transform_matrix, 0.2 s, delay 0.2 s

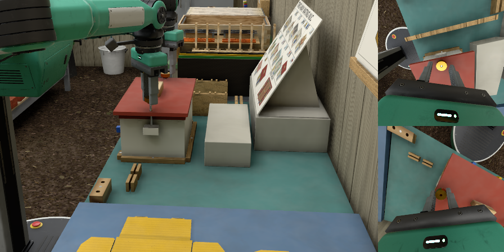R 459 -240 963, 0 0 -100, -58 82 0, 27. L 459 58 960, 0 0 -100, 92 -39 0, 43. Base. Camera 652 -1400 1344, -8 93 -36, 100 8 0
right matrix: -0.817 -0.577 0.002 0.459 -0.577 0.817 0.003 -0.240 -0.004 0.001 -1.000 0.963; gripper: 0.027
left matrix: 0.385 0.923 0.001 0.459 0.923 -0.385 0.002 0.058 0.002 0.000 -1.000 0.960; gripper: 0.043
base: 0.000 0.000 0.000

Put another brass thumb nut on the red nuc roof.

right matrix: -0.817 -0.576 0.002 0.459 -0.576 0.817 0.002 -0.240 -0.003 0.000 -1.000 0.953; gripper: 0.001
left matrix: 0.386 0.923 0.001 0.459 0.923 -0.386 0.002 0.058 0.003 0.000 -1.000 0.950
